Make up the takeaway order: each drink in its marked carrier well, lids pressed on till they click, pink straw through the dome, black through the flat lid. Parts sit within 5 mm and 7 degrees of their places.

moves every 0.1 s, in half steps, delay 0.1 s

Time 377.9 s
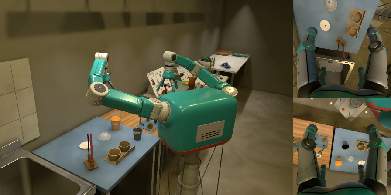C522 R541629618500600500410500456126t500427623i572500623m500572623r428500623e595603658 L439629583501600501590499544126t500573623i573500623m500427623r427500623e444605517

E563519
hold
hold
hold
hold
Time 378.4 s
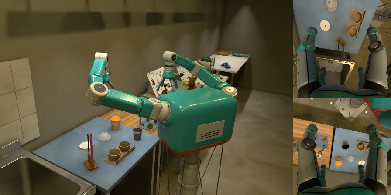C522 R541629619500600500410500455126t500427623i572500623m500572623r428500623e595603658 L438629583501600501590499544126t500573623i573500623m500427623r427500623e444605517

hold
hold
R513498504e515490506 L501506508500496500500t500498500i498500500m500502500r502500500
R526498510e536478513 L503514522500492500500t500495500i495500500m500505500r505500500
R547498519e557470520 L508528543500486500500t500495500i495500500m500505500r505500500
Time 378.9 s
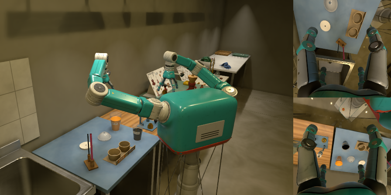C522 R542629619500600500410500455126t500427623i572500623m500572623r428500623e597602659 L438630585501600501589499546126t500571623i571500623m500429623r429500623e443605518

R567498529e581466527 L509540561500476502500t500497501i495500501m500505501r505500501
R580496537e600460524 L510552579500462502500t500488503i482500504m500518504r518500504
R588496538e606470521 L511560589500450500500t500498501i496500501m500504501r504500501
R590498537e600494522 L513560591500444500500t500492502i486500502m500514502r514500502
R586498538 L513560589500440502500t500503499i503500499m500497499r497500499
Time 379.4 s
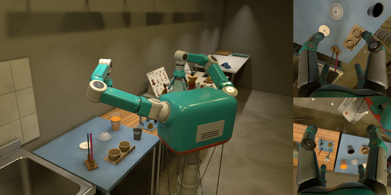C522 R562629629499600500410499456126t500427623i572500623m500572623r428500623e620593665 L441644605501600500568500573108t500562625i559500626m500441626r441500626e440607533

R580498537 L511560587500438502500t500505497i509500497m500491497r491500497
R569498530 L510556585502438502500t500506497
R551496519 L513558587502438502500
R532496510 L513560589500438502500t500501500i503500499m500497499r497500499
R515498504 L511562591500440500500
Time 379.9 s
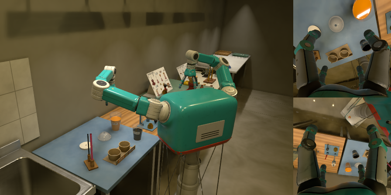C522 R580629637499600500410499455126t500427623i572500623m500572623r428500623e641597669 L444661630500600500516500599119t500566623i566500623m500434623r434500623e440614556

L511562591502448500500
L513562591502456502500
R500496498 L513562587502466502500
L510562571502482502500
L507560549
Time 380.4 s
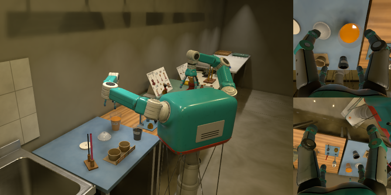C522 R581629638500600500410500455126t500427623i572500623m500572623r428500623e643597669 L446680655501600500474501596119t500567623i566500623m500434623r434500623e449624581

L504544528
L501528510
L500512502
hold
hold
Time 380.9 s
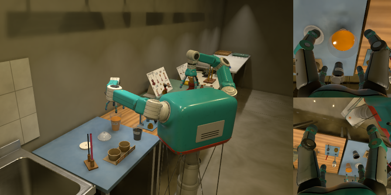C522 R581629638500600500411500455126t500427623i572500623m500572623r428500623e643597669 L447689661500600500473500596119t500567623i566500623m500434623r434500623e455630589

hold
hold
hold
R502496498 L502492498
hold
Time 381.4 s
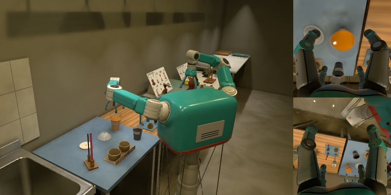C522 R581629638500600500411500455126t500427623i572500623m500572623r428500623e643597669 L447689661500600500473500596119t500567623i566500623m500434623r434500623e455630589

R501496496 L502494498
hold
hold
L502506498
L504518497
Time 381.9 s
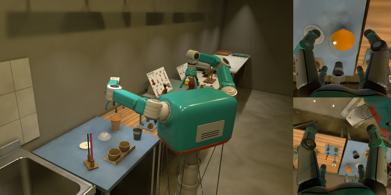C522 R581629638500600500411500455126t500427623i572500623m500572623r428500623e643597669 L447689660500600500473500596119t500567623i566500623m500434623r434500623e455630589

L508532499
L508544499
L506548499
L502546500
L502534498
